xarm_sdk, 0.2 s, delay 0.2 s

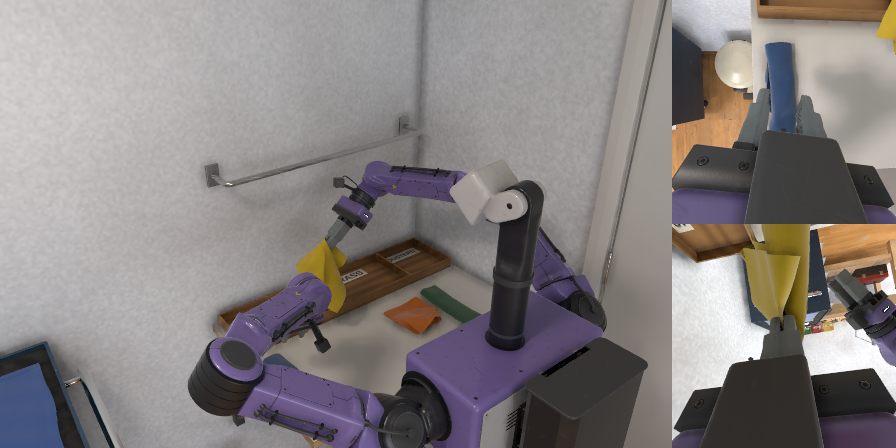R 621 -6 296, -1 77 -64, -100 -2 0, 2. L 492 192 179, 55 -8 -83, -16 -99 -2, 32. Base. Camera -462 694 1001, 74 -49 -45, -57 -82 -3
right.set_servo_cartesian([621.3, -6.2, 296.2, 179.8, 49.9, -89.1])
right.set_gripper_position(20)
left.set_servo_cartesian([491.8, 192.0, 178.6, -178.9, -33.8, -9.9])
left.set_gripper_position(286)
base.move(0.0, 0.0, 0.0)

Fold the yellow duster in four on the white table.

right.set_servo_cartesian([630.3, 0.4, 318.3, 180.0, 50.0, -89.1])
right.set_gripper_position(5)
left.set_servo_cartesian([504.0, 139.7, 178.9, -178.0, -52.5, -3.7])
